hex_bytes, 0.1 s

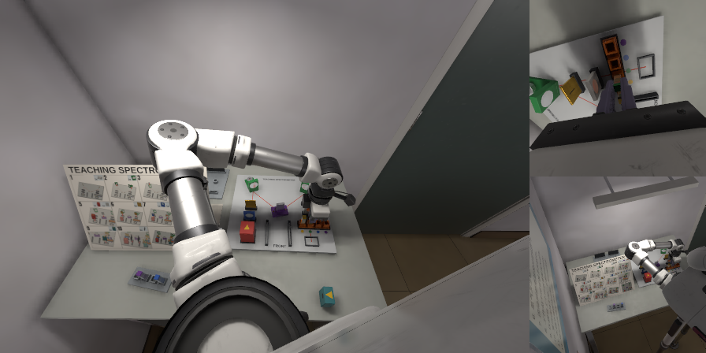R 164 577 334, 2 100 0, -4 0 -100, 12. Base. Head -20 48. Camera 654, 0 74 67, 100 0 0

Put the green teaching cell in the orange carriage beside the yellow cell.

800800800800800800CAA800800800800800
